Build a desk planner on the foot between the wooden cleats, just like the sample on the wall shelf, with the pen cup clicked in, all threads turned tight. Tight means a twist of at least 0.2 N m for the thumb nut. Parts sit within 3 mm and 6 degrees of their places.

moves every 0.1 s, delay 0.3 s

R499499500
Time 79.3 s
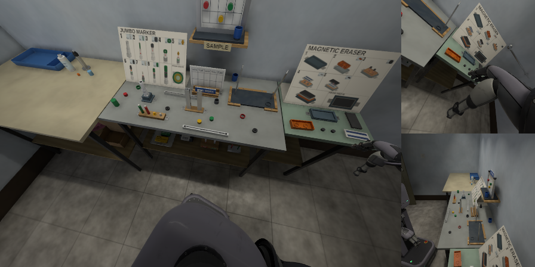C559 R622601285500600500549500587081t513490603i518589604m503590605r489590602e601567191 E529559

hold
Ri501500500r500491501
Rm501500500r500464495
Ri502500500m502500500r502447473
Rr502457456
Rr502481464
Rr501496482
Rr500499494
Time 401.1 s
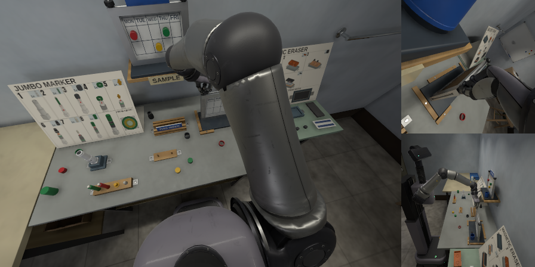C559 R502601361500600500591500542000t512536604i519537604m505543604r492534553e512524290 E488559

R502498500500488500500t502500499i502508502m500508501r500500501
R502498500500480500500t502486501i502519503m500515502r500500503
R502498500501476500500t502481501i503522502m500515502r500500504
R501499499501474500500t502482500i501520500m500514501
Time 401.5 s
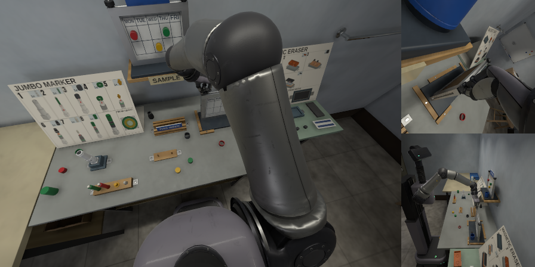C559 R502601361500600499589501546000t510537604i519537604m505543603r492534551e512524289 E488559

R500499499501474500500t500490500i499512499e516487493
R499499499500474500500t500508500i499493499m500496500
R499499499500474500500t500509501i499494500m500496501
R499499499500478500500t500508500i500494500m500496500
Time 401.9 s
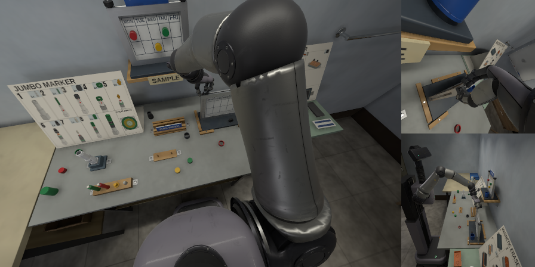C559 R503601361500600500573500569030t513518604i521560606m505560605r492534555e516519286 E488559

Rt500506500i500494500m500495500
Rt500506500m500495500
Ri500494500m500495500
Rt500506500i500494500m500495500
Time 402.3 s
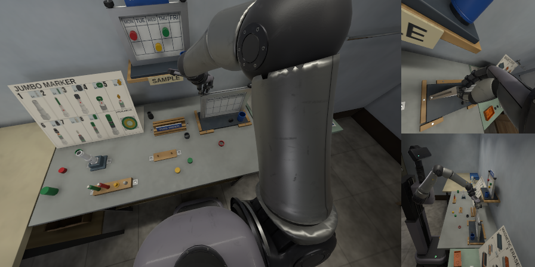C559 R502601361500600500553500585014t513527605i520553606m505555605r492534555e520516285 E488559

Rt500506500i500494500m500495500
Ri500495500m500495500
Rt500501499m500495500
R500499500500503500500t500501499m500495500
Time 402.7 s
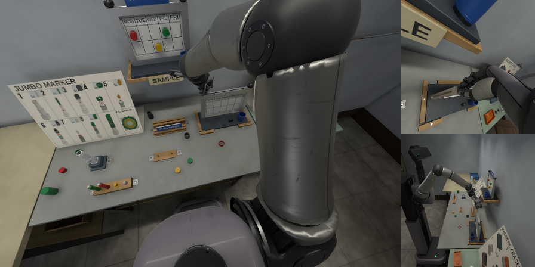C559 R502601361500600500552500586001t513533605i520545606m505549605r492534555e521516285 E488559

R500499500500516500500t501514495i498494497m500496497r500500499
R500499500500532500500t502522491i497491496m499493495r500500497
R500499499500545500500t503526488i497490495m499492494e475520512
R500499500500548500500t504527487i498493496m499493496
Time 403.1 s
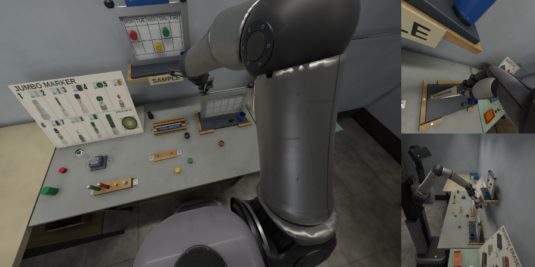C559 R502601361500600500556500583000t513534605i520541605m505544605r492534555e520517285 E488559

R501500501500535500500t505528485i498493496m500493496r500500498
R502499501500520499500t506529483i497493495m500492495r500500498
R503499500t506529484i498491495r500500498
Rr500500498
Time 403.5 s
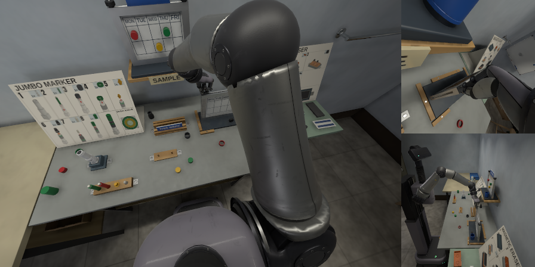C559 R502601361499600500588501548000t510538604i517535603m504541603r492534552e513523289 E488559

Ri497491495r500500498
Rr500500498
R503498501t504523489i498493497m499494497r500501498
R504495502t503519492i499496498m499496498
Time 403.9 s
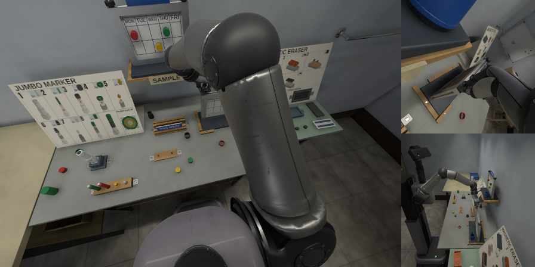C559 R502601361500600500591500541000t512539604i518536603m506541603r492534549e512524290 E488559

R504492502t503515494i499497499m499498499
R504488501t503514495r500501499
R503486501t502512495i499498499m500499499
R503487501t502511496i500498499m500499500
R502492500t502503499i500501501m500501501
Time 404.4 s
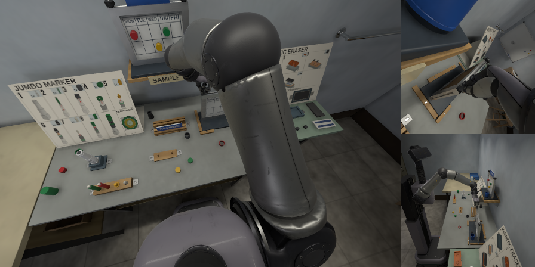C559 R502600361500600499591500541000t512538604i519537604m505541603r492535548e512524289 E488559

Rr500500502
Rt501502499r500499503
R499498499t501504498m500499499
Ri500499499m500498499
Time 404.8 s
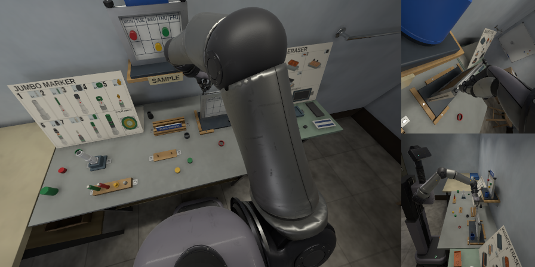C559 R503597361500600500591500541000t512540604i520539605m505544604r492535547e512523288 E488559

Rt502505498r500501500
Rt501501500i501501501m500500501
Rt500494500i502507502m500506501r500500501
Rt500482501i503516503m500515502r500499504
Rt500475501i502521502m500518501r500498506
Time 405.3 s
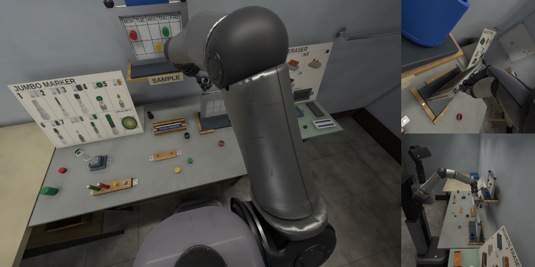C559 R503596361500600500591500541000t512540603i520540604m505544604r492535549e512523288 E488559

Rt500478500i500517500m500516500r500499504
Rt500487500i499512499m500509500r500500502
Ri499506499m500504500
Ri499503499
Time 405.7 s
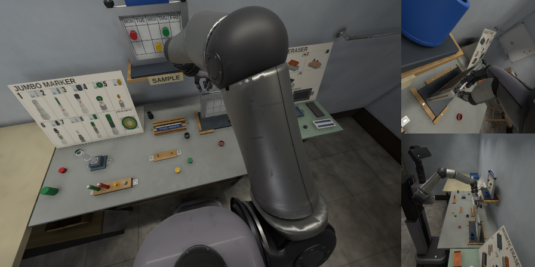C559 R503596361500600500591500541023t512522605i522556607m505559606r492534554e512523288 E488559

Rt501500500i499501499m501499499
Rm501499500
hold
hold
R500500499
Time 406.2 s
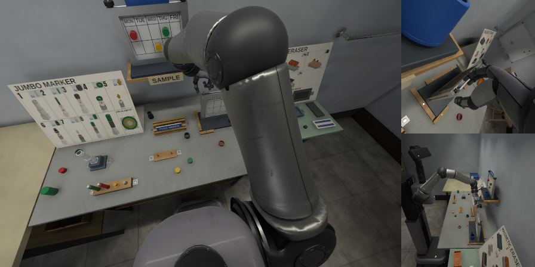C559 R503596361500600500591500541038t513514604i520565605m506565606r492534555e512523288 E488559

R500502499
R499504499
R499506499
R499508499
R500509499
R500509499
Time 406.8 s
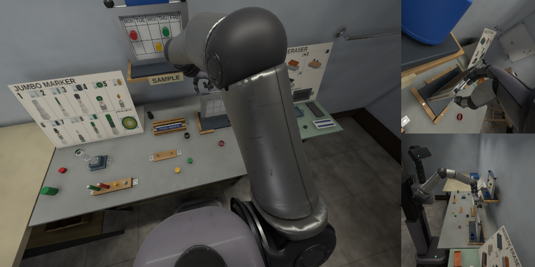C559 R502597361500600500591500541038t513514604i520565605m506565606r492534555e512523289 E488559

R500507499
hold
hold
hold
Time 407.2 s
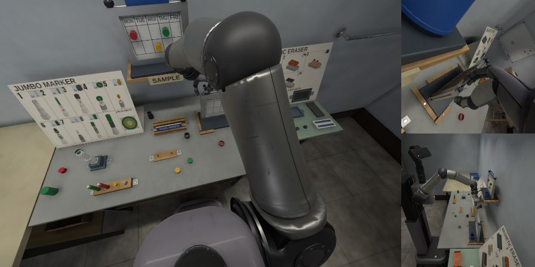C559 R502601361500600500591500541038t513514604i520565605m506565606r492534555e511524289 E488559

hold
Rt500505500i500496500m500494499
hold
Ri500496500m500495500
Rt500504500i500496500m500496500
Rt500504500i500496500m500496500
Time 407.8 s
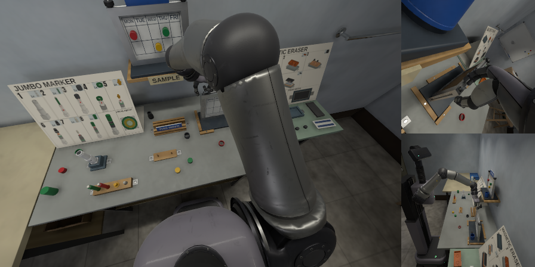C559 R503601361500600500591500541036t513515604i520564605m506563605r492534555e511524289 E488559

Ri500496500m500495500
Rt500504500i500496500m500496500
Rt500504500i500496500m500495500
Rt500504500i500496500m500495500
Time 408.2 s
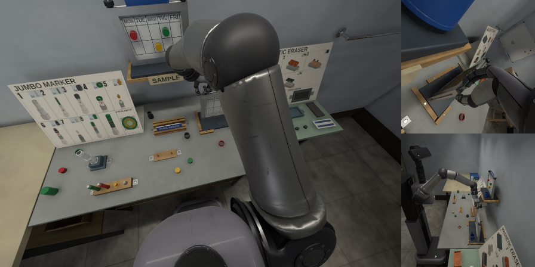C559 R503601361500600500591500541024t513521604i520558605m506556605r492534555e511524289 E488559

Rt500504500i500496500m500495500
Rt500504500i500496500m500495500
Rt500504500i500496500m500495500
Rt500504500i500496500m500495500
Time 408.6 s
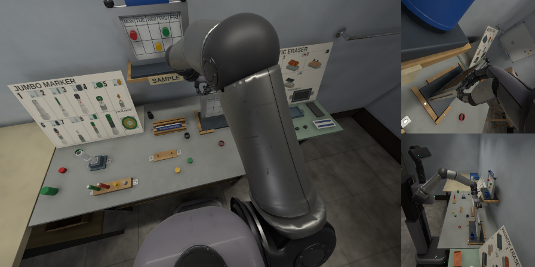C559 R503601361500600500591500541014t513525604i520553605m506550605r492534555e511524289 E488559

Rt500504500i500496500m500495500
Rt500504500i500495500
Rt500505500i499495500
Rt500505500i499495500
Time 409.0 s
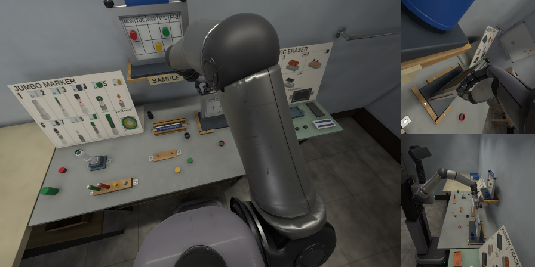C559 R503601361500600500591500541005t513529604i520549605m506545605r492534555e511524289 E488559

Rt500502500i499499500
Rt500507497i499497498m499496498r500500499
Rt501513494i498494496m499493496r500500497
Rt502516492i498492496m499492495
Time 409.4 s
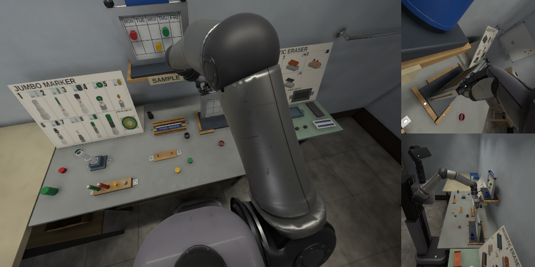C559 R503601361500600500591500541000t513533605i520545606m506542605r492534555e511524289 E488559

Rt502513494i499493497m499495497
R501499499500498500500i499495498r500500498
R501498500500492500500t500505497i500501500m500503500r500500499
R502498500500484500500t500491501i501512502m501514502r500500502e510490495
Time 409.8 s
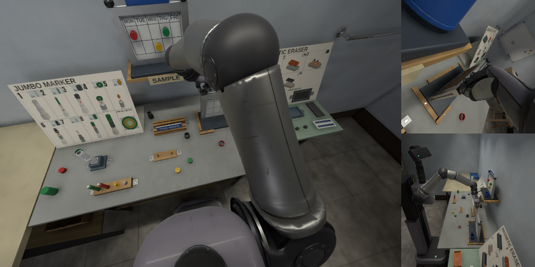C559 R502601361500600500591500541000t513536603i519542604m505538603r492534553e511524289 E488559

R502498500501478500500t499482502i502519502m501523503r500500504
R502498499501475500500t499481501i501517501
R500499499500474500500t499487501i500512500m500513501
R499499499500474500500t500507500i499495500m500495500
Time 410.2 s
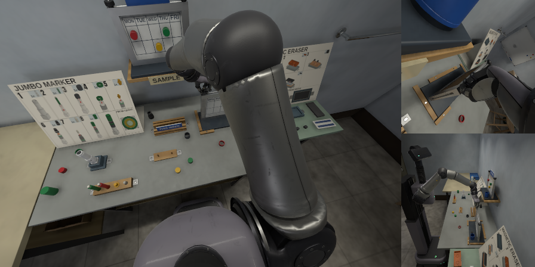C559 R503601361500600500586500551000t513533603i520547605m505545603r492534553e513522288 E488559

R499499499500474500500t500509500i499496500m500495500
R499499499500475500500t500509500i500495500m500494500e519490496
R499499499500482500500t500506500i500495500m500494500
hold
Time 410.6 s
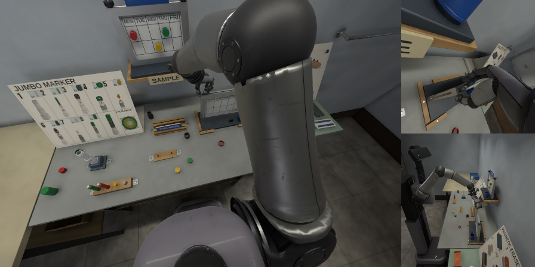C559 R503601361500600500570500571027t512519605i520559605m505559606r492534555e516519286 E488559

Rt500505500i500495500m500494500
Rt500505500i500495500m500494500
Rt500505500i500495500m500494500
Rt500505500i500494500m500494500
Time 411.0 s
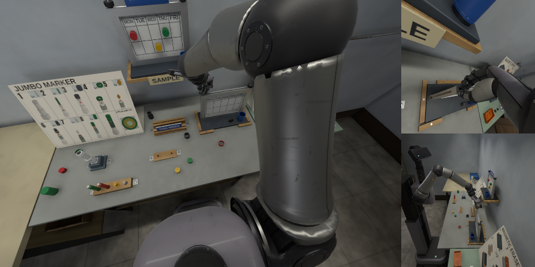C559 R502601361500600500552500585008t513530605i520551605m505550606r492534555e521516285 E488559

Rt500501499i500494499m500499499
Rt501509496i499497498m500496497r500500499
R500500500500509500500t502519492i498494497m499492495r500500498
R500499500500525500500t503523489i498493496m499489494
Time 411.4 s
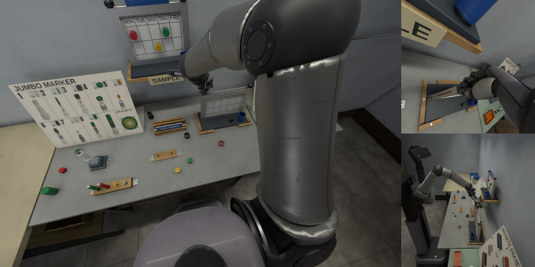C559 R502601361500600500552500586000t513534605i520545606m505544606r492534555e521516285 E488559

R500499500500540500500r500500498
R501499502500548500500t503523488i498494497m500494496r500500498
R502499502500542500500t503525486i498494497m500494496r500500498
R502499501500527500500t504526485i498493496m500494496r500500498
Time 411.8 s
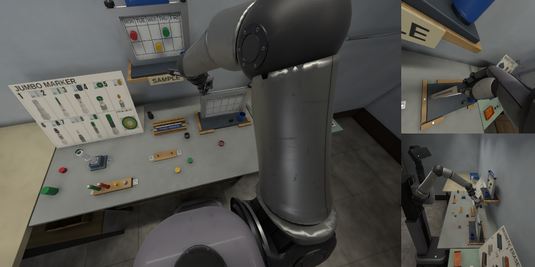C559 R502601361500600500560500580000t513537604i519540603m504538602r492534554e519517286 E488559

Rr500500498
Rr500500498
R504498501r500500498
Rm500493496r500500498
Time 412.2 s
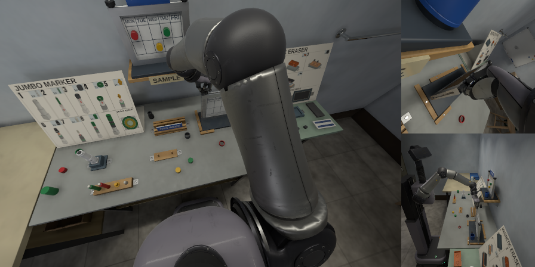C559 R502601361500600499589501545000t512539603i520539603m504537601r492534551e512524289 E488559

Rt503522488i497495498m500495497r500501498
R504496501t502517492i497497499m500497499
R504493501t502513494i498499500m500499500
R504489501t502511495m501500500r499501499e505497499
R504486501t501509496i499498499m501501500e506496499
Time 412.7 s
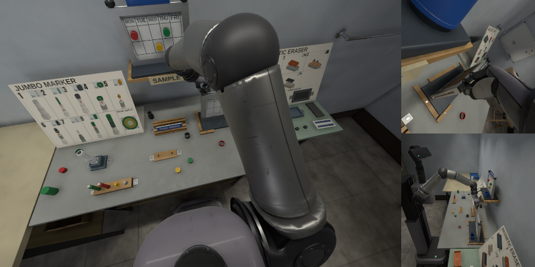C559 R502601361499600499591501542000t513540603i520539603m504536601r492534548e511524289 E488559

R504486501t501508497i499498499m501502501
R503490500t500504499i499500500
R500494499t500505499
Rt500504499i499497499m500501501
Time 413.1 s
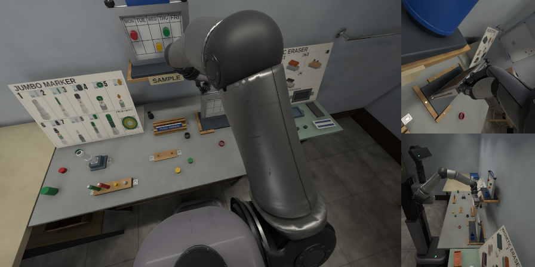C559 R503598361500600500591500542000t514540603i519542604m505538602r491536547e513523289 E488559

hold
hold
hold
Rt499501499i500497499m500503501r500500501
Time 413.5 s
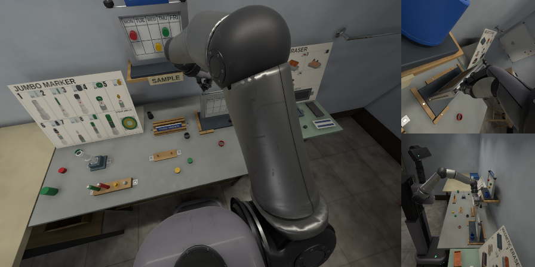C559 R503596361500600500591500542000t514540603i520546605m505539603r491536547e513523288 E488559

Rt499490501i500506500m501512502r500499504
Rt499478501i501513500m501519502r501498506
Rt499476501i500518500m500523502r500499505
Rt499481500i500515500m499517501r500500505
Ri499508500m500509500r500500503
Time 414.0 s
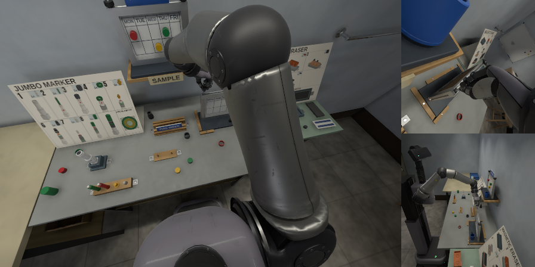C559 R503596361500600500591500542004t513532604i520551605m506548604r491535550e513523288 E488559

Rt500496500m500503500
hold
hold
hold
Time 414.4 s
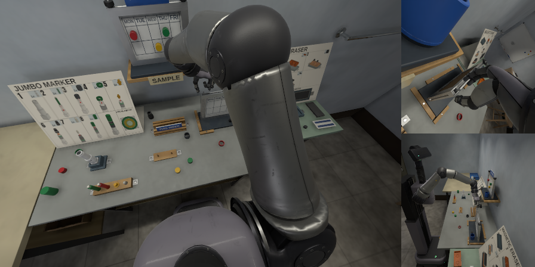C559 R503596361500600500591500542038t513514604i520565605m505565605r492534555e513523288 E488559

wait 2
R499500499
R500501499
R500503499
R500506499
R499508499
R499510499
R499509499
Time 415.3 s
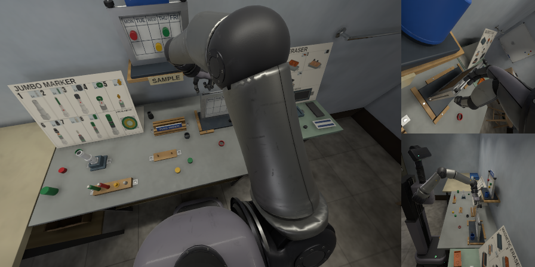C559 R503597361500600500591500542038t513514604i520565606m505565605r492534555e512523289 E488559

R500507500
R500504500
hold
hold
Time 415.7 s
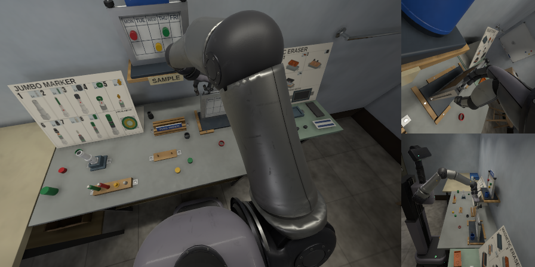C559 R502601361500600499591500542038t513514604i520565606m505565605r492534555e512524289 E488559

hold
Rt500505500i500495500m500496500
Rt500506500
Ri500494500m500495500
Rt500504500i500494500m500495500
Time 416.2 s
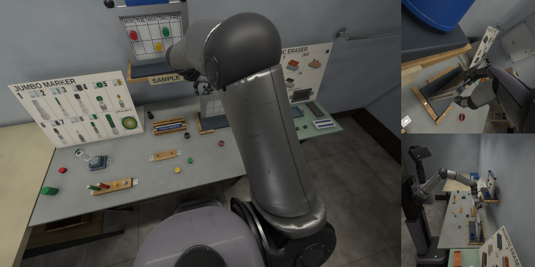C559 R502601361500600500591500542036t513515604i520564606m505564605r492534555e511524290 E488559

Rt500504500i500494500m500496500
Ri500494500m500495500
Rt500504500i500494500m500495500
Rt500504500i500494500m500495500
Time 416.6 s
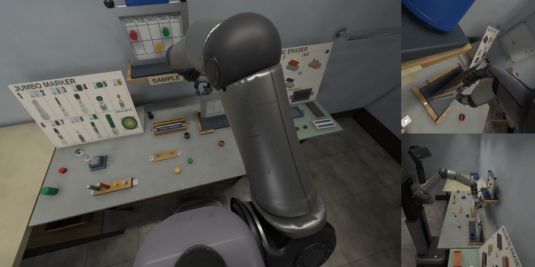C559 R502601361500600500591500542025t513520604i520557606m505558605r492534555e511524290 E488559

Rt500504500i500494500m500495500
Rt500504500i500494500m500495500
Rt500504500i500494499m500495500
Rt500504500i500495499m500495500
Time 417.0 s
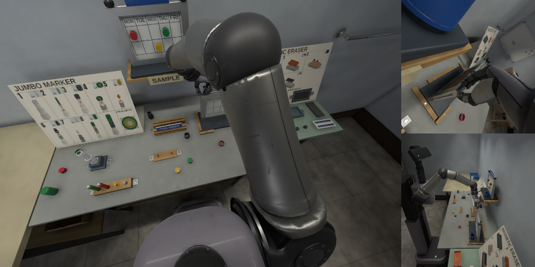C559 R502601361500600500591500542014t513525604i520550606m505552605r492534555e511524290 E488559

Rt500504500m500495500
Rt500505500i500498500m500495500
Rt500505500m500496500
Rt500505500m500499500
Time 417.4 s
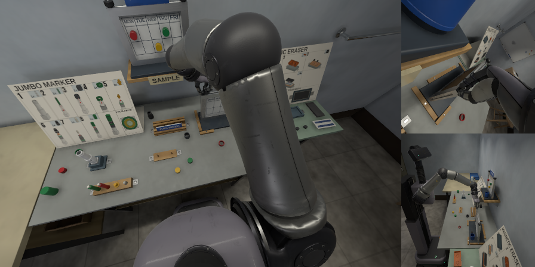C559 R502601361500600500591500542003t513529604i520544605m505546605r492534555e511524290 E488559

Rt500503499i499498499m500498499
Rt500509496i498495498m500496497r500500499
Rt501514494i498492497m499493496r500500497
Ri498493497
hold
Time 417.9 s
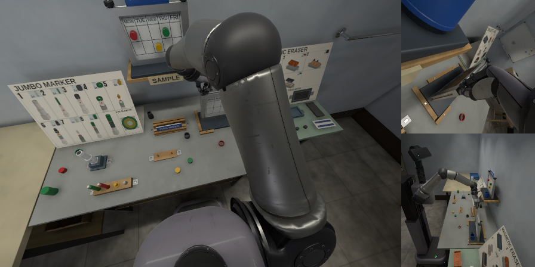C559 R502601361500600500591500542000t513533605i520543605m505543605r492534555e511524290 E488559

R502499499501496500500t501509496i499499499m500500499
R502499499501488500500t501498499i501508501m501509501r500500501
R502498499501481500500t500486501i502515502m501519503r500500503
R502498499500476500500t499482501i502518502m501516502
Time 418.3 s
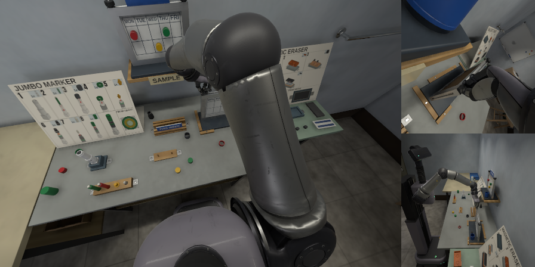C559 R502601361500600499591501542000t512536603i519539604m504538603r492534552e512524289 E488559

R501499499500474500500t500484501i501516500m500517501e515487493
R499499499500474500500i499510499m500508500
R499499499500474500500t500507500i499495500m500496500
R499499499500474500500t500509500i500497500m500496500
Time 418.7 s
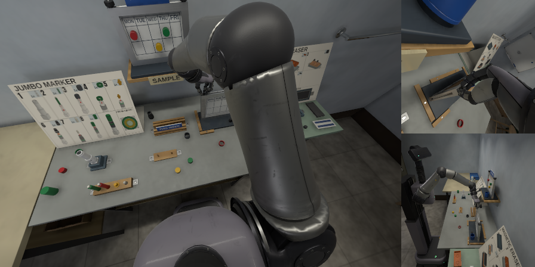C559 R503601361500600500582500557014t513526604i520552606m505553605r492534555e513521287 E488559

R500498499500479500500t500507500i500496500m500496500
R499499499500487500500t500504500i500495500m500496500
Rt500503500i500496500
Rt500503500i500495500m500496500
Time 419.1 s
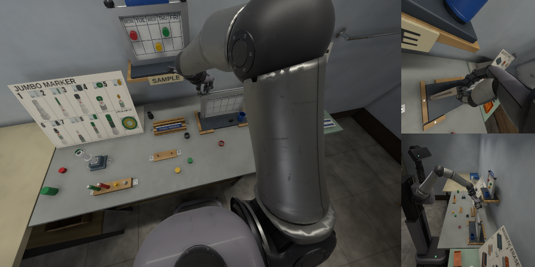C559 R503601361500600500559500581018t513525604i520555605m505556605r492534555e520517285 E488559

Rt500504500i500495500m500496500
Rt500504500m500496500
Rt500504500i500495500m500496500
Rt500504500i500495500m500495500
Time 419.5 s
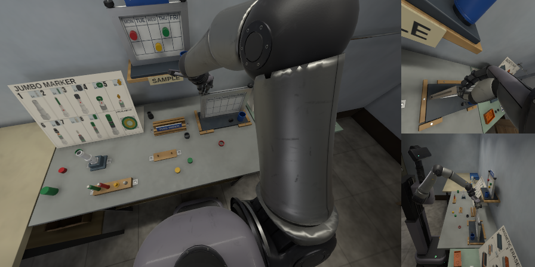C559 R502601361500600500552500585010t513529604i520550605m505552605r492534555e520516285 E488559

Rt500504500i500495500m500495500
Rt500504500m500495500
Rt500505498i499497499m500498499
R500499500500510500500t501512495i498494497m499496497r500500498
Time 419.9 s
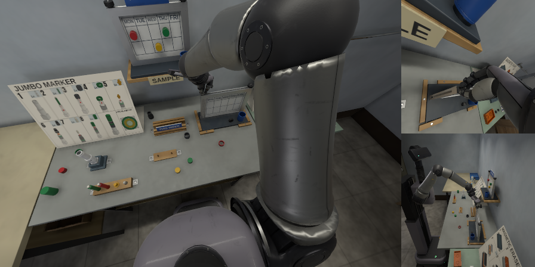C559 R502601361500600500552500585000t513533605i520545606m505547605r492534555e520516285 E488559

R500499500500526500500t502518492i497492496m499493495
R500499500500540500500t502520490i498492496m499492495r500500498e477517510
R501499501501548499500t503522489i498492496m500493496r500500498
R502499500500541499500t504523488i498491496m500494497r500500498
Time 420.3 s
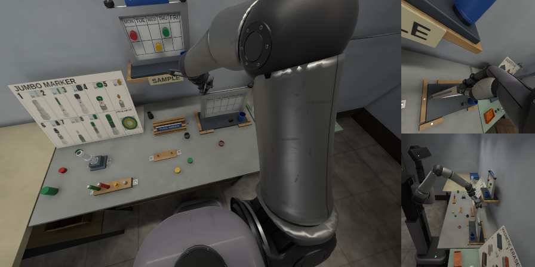C559 R502601361500600499557501582000t513535604i519540604m505544604r492534554e518517285 E488559

R502499500500526499500t504525486i497491495m500493496r500500498
R502499500500512500500r500500498
Rt505525486i497490495m500493496r500500498
R504498500r500500498
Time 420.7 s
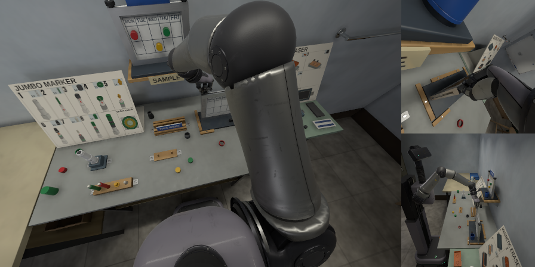C559 R502601361500600500588500547000t512538603i519538604m505540602r492534552e512524289 E488559

Rr500501498
R504498501t505521489i497493497m501496498r500501498
R504496501t504516492i498496498m502498499
R504493501t503512494i498497498m502500500r500501499
